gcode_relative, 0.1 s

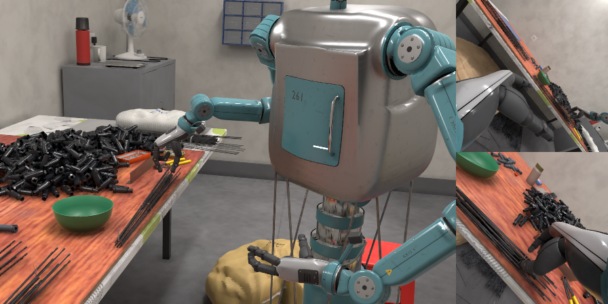R 252 -497 60, 1 1 -100, 82 -58 0, 12, tips 15 27 124, 15 66 126, 6 44 74. L 318 112 61, -28 -96 8, -94 29 17, 96, tips 15 12 123, 21 -106 124, 4 -106 125. Camera 1037 902 553, -57 -78 -26, -81 58 4

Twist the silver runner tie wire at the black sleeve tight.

T1 G91 G1 X0.0 Y-0.5 Z0.3 A-0.1 B0.1 C-3.9 S12.5
